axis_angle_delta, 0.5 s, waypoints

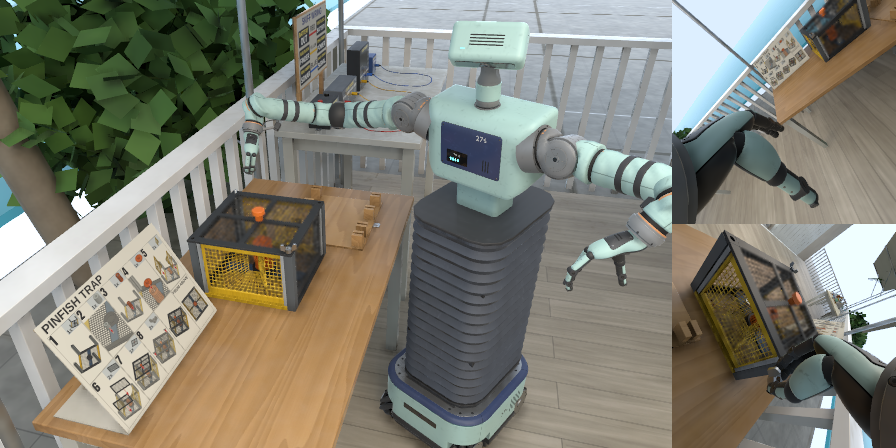R 394 -615 224, 15 -16 -98, 71 70 0, 11, tips 13 26 105, 20 49 105, 5 50 106. L 433 481 362, 0 0 -100, -71 71 1, 81, tips 13 10 103, 18 -89 104, 3 -90 105. Base. Camera 1327 708 972, -61 -61 -52, -70 71 -2

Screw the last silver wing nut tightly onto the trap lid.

right position: 8.2 2.7 0.7; rotation: 0.00 -0.04 1.00 14.2; gripper: 0.0; thumb: 0.1 0.8 -0.2; index: -0.1 -0.3 -0.1; middle: -0.1 -0.4 -0.1
left position: 0.0 0.0 0.0; rotation: -0.99 -0.09 -0.13 0.1
base: 0.0 0.0 0.0
